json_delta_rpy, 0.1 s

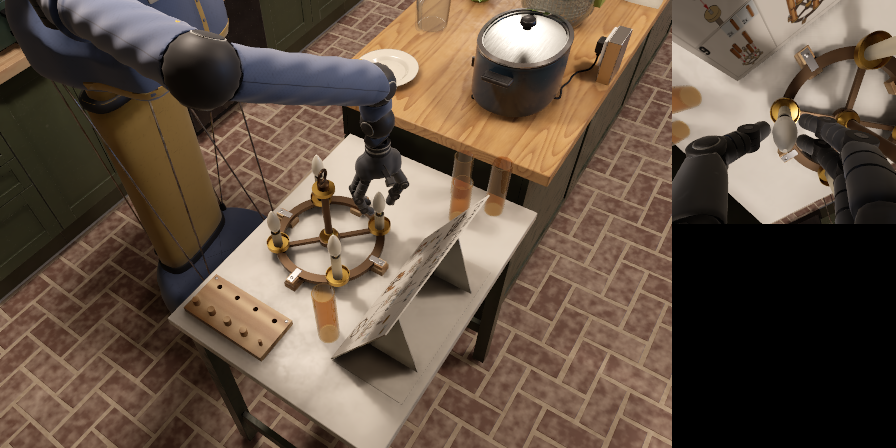R 741 -89 132, 1 0 -100, -73 -68 0, 35, tips 0 -29 177, 15 28 178, -15 28 178. Base. Camera 1180 -1000 1255, -34 54 -77, 88 46 -7

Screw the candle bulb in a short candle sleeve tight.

{"arm": {"position": {"x": -0.2, "y": 1.3, "z": 0.8}, "rotation": {"roll": 0.0, "pitch": 0.0, "yaw": 10.5}}}
